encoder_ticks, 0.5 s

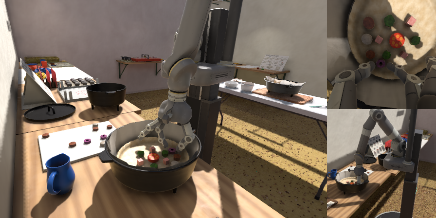R joints -54 37 -19 133 35 18 65, 367 214 81, 1 -3 -100, 35 -94 3, 31, tips 0 -30 176, 30 117 163, 0 25 179, -30 117 163. Torso joints 836. Base. Camera 810 601 439, -66 -66 -35, -72 70 5
1429,2472,1828,3558,2447,2252,2792,31,0,-30,176,30,117,163,0,25,179,-30,117,163,836,0,0,2048

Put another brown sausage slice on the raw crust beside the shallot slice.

1374,2334,1678,3591,2279,2386,2776,32,0,-29,176,30,124,158,0,27,179,-30,124,158,836,0,0,2048
